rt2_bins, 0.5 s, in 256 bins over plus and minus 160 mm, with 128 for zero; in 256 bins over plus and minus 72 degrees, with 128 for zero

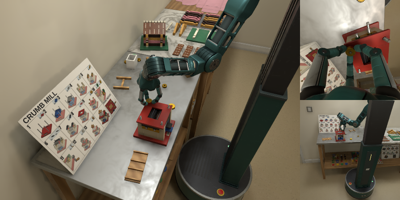R 385 285 993, 0 0 -100, -68 74 0, 22, tips 0 -19 152, 18 11 153, -16 9 152. Base. Camera 94 964 1700, 28 -67 -69, -92 -38 0

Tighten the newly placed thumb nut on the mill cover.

0 128 128 128 128 128 207 199 128 122 128 133 131 128 124 131 129 128 128 128
